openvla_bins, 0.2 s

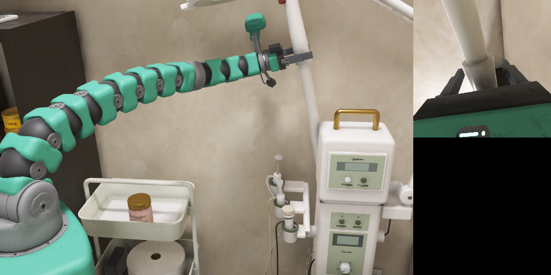R 317 -273 1321, 95 -20 -23, 11 -45 88, 85. Camera 1014, -5 -92 -40

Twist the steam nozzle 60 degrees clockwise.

124 129 129 128 128 128 196
